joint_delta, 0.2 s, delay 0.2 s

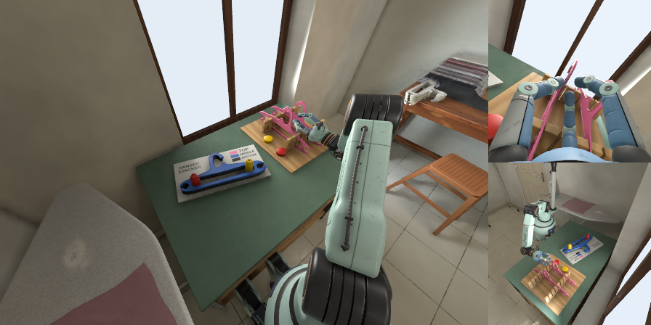R joints 63 54 91 117 91 -60, 447 -468 165, 99 9 9, 9 -100 1, 20, tips 0 -18 147, 15 9 147, -16 9 147. Torso joints 182. Base. Camera 40 163 668, 52 -40 -75, -61 -80 0

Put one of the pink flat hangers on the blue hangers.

R482509472512488509501t500500500i500500500m500500500
